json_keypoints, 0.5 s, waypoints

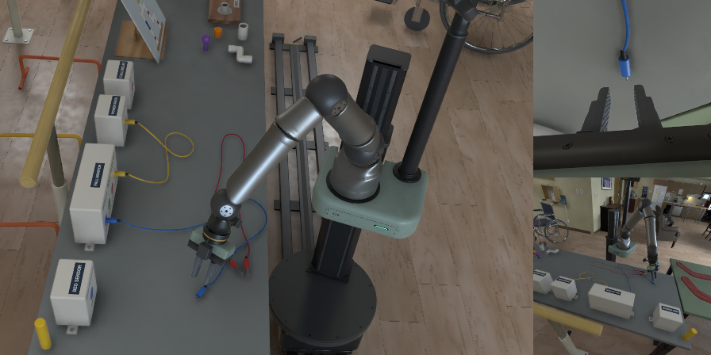R 522 -307 67, 39 -11 -91, 27 96 0, 27. Base. Camera 1485 14 1523, -68 -13 -72, -29 95 10
{"arm": {"points": [474.5, -293.4, 176.8, 515.4, -329.6, 67.4, 528.3, -284.2, 67.3]}, "base": [0.0, 0.0, 0.000]}

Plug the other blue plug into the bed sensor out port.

{"arm": {"points": [473.9, -290.4, 127.3, 517.5, -324.8, 18.4, 528.5, -278.9, 18.5]}}
